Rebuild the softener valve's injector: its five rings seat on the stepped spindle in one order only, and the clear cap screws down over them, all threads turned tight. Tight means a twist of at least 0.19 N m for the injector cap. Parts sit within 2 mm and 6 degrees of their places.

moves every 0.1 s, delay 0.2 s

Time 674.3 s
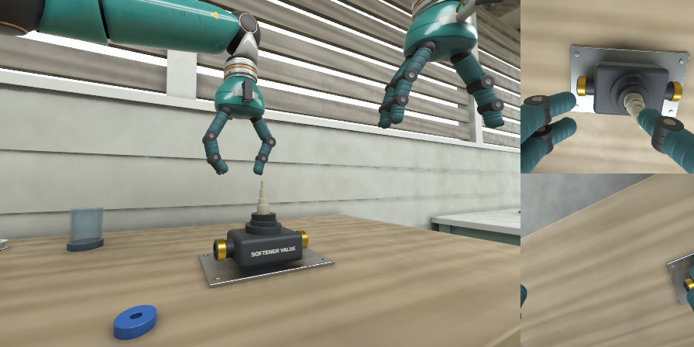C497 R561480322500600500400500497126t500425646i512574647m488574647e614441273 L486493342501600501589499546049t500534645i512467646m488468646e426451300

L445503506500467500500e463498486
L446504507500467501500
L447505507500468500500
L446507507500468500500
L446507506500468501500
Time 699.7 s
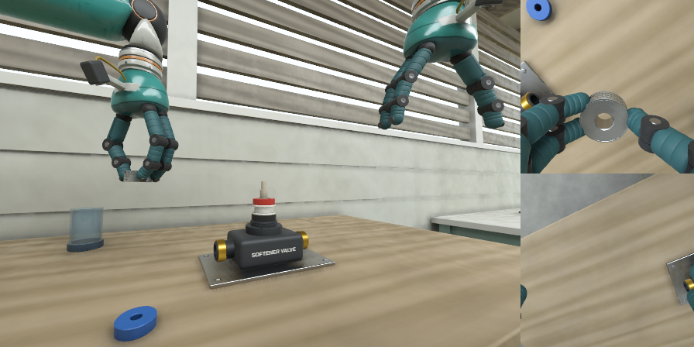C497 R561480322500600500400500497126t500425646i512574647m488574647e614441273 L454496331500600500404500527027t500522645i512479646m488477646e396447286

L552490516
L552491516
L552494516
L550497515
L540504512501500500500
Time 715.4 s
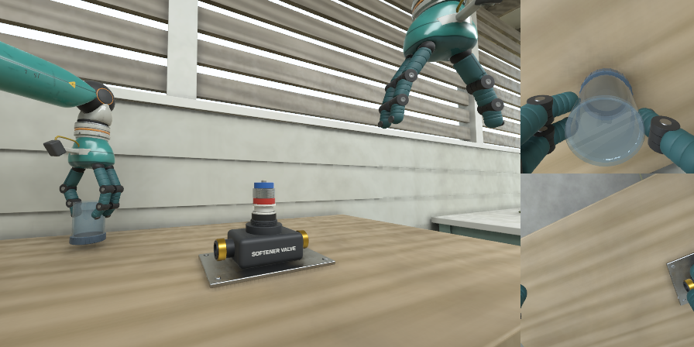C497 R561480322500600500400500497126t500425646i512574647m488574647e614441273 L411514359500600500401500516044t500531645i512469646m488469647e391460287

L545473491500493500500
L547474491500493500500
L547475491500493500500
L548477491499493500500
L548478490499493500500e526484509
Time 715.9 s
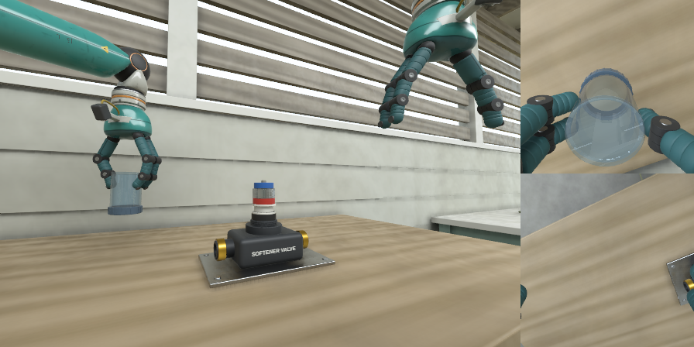C497 R561480322500600500400500497126t500425646i512574647m488574647e614441273 L433499355500600501400500505044t500531645i512469646m488469647e397453289

L549479491500493500500
L549480490500493499500
L549481490500494499500
L549482491500494500500
L550483491500493500500
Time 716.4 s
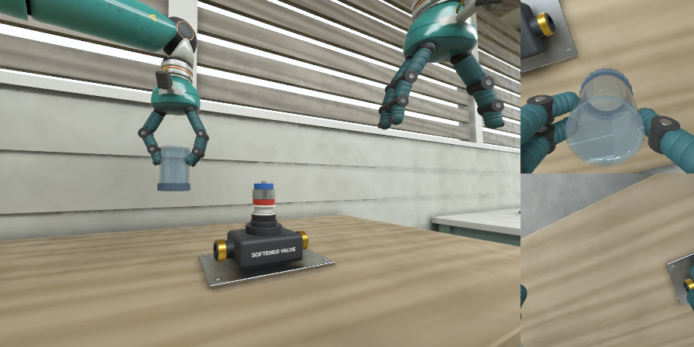C497 R561480322500600500400500497126t500425646i512574647m488574647e614441273 L460488349500600500400500492044t500531645i512469646m488469647e411445294

L550484490500493500500
L545489491500493500500
L536496493500493499500
L523500495500495499500
hold
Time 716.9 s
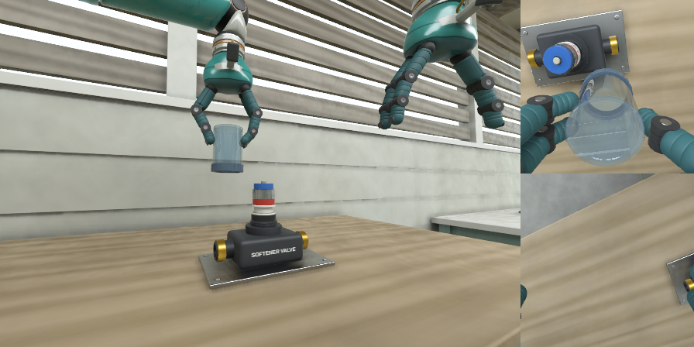C497 R561480322500600500400500497126t500425646i512574647m488574647e614441273 L485481344500600500402500480044t500531645i512469646m488469647e429440297

hold
hold
L500500500
L508500498
L521501494
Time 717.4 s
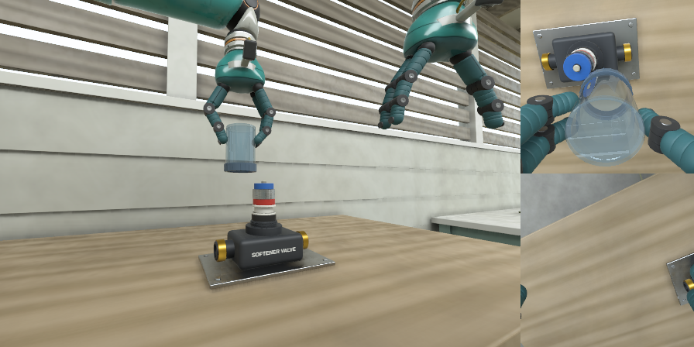C497 R561480322500600500400500497126t500425646i512574647m488574647e614441273 L489481343500600500403500477044t500531645i512469646m488469647e433440297

L527503491
L522506492
L513512496
L505519499
L501523500
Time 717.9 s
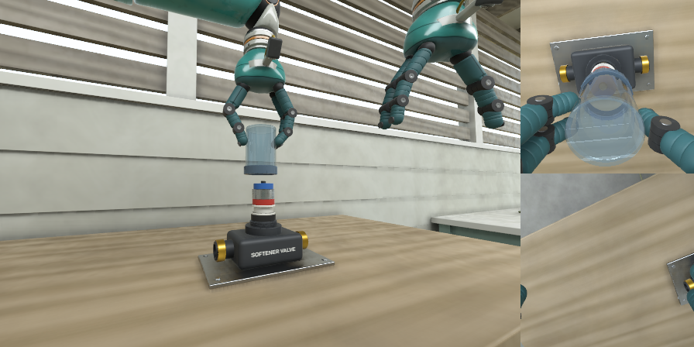C497 R561480322500600500400500497126t500425646i512574647m488574647e614441273 L499482340500600500403500477044t500531645i512469646m488469647e439440297

L499523500
L500523499
L500522499
L499518500
L499514501
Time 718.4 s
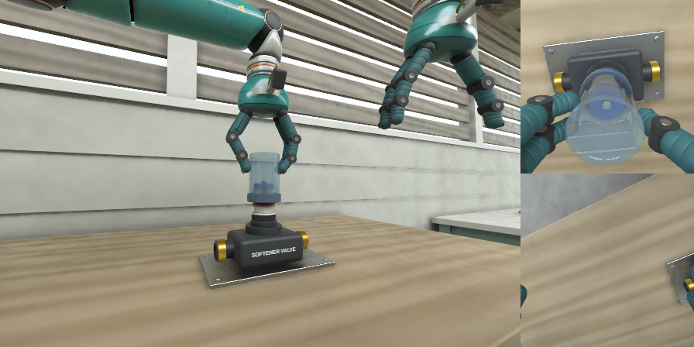C497 R561480322500600500400500497126t500425646i512574647m488574647e614441273 L499495340500600500403500477044t500531645i512469646m488469647e438445299

L500510500
L500509500
L500506500
hold
L500500500
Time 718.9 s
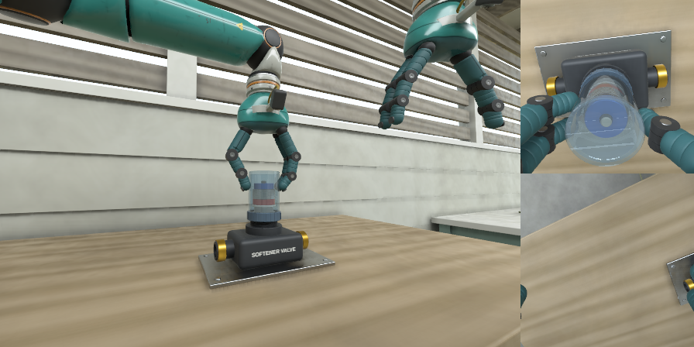C497 R561480322500600500400500497126t500425646i512574647m488574647e614441273 L499501340500600500403500477044t500531645i512470646m488469647e436448301

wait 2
L500501500500523501500
L500501500500546500500
L501501500500555500500
L501501499500556500500
L501501499500557500500e501502501
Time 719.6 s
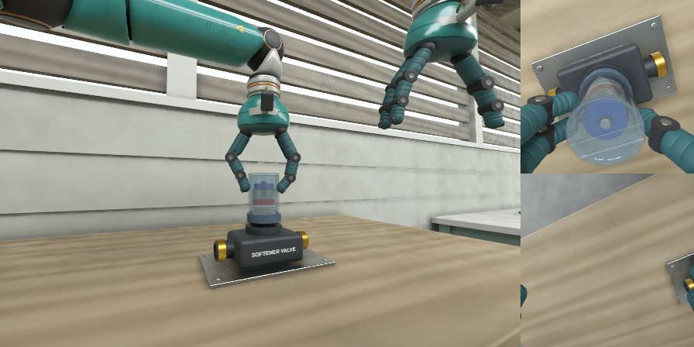C497 R561480322500600500400500497126t500425646i512574647m488574647e614441273 L499502340500600500400500509044t500531645i512470646m488469646e436450301

L501501499499556500500
L500501498499556500500
L500501498500557500500
L500501498500557500500
L500501498499556500500
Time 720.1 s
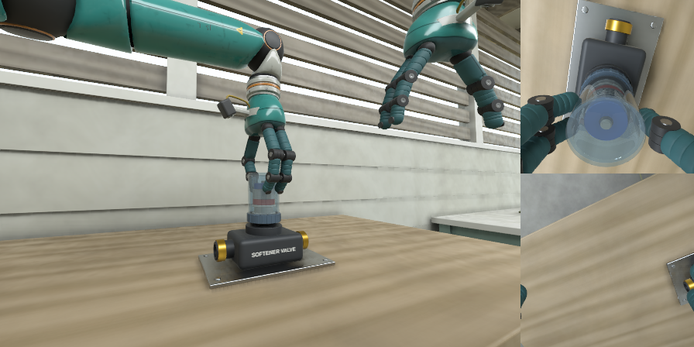C497 R561480322500600500400500497126t500425646i512574647m488574647e614441273 L499502340500600500457500590044t500531645i512470646m488470646e436452302

L500501498499556500500
L499501498500556500500
L499501498500556500500
L499501498499557500500
L499501498499557500500
